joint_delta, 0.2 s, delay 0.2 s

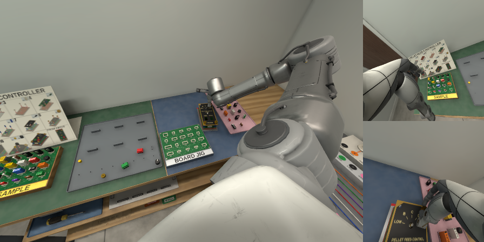R joints 43 93 -86 110 33 -55 119, 515 -619 58, 0 0 -100, 54 -84 0, 4, tips 17 36 122, 19 65 123, 7 48 68, -11 45 61. L joints 51 73 -16 127 73 -99 54, 580 345 417, 0 0 -100, -100 0 0, 104, tips 9 10 133, 25 -112 135, 6 -113 135, -11 -113 131. Torso joints 825. Base. Head -39 48. Camera 116 -50 642, 51 -42 -75, -63 -77 0

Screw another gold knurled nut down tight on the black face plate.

R498500499500498503499503t500497500i500502500m500499502r500499500 B500500500 E501500
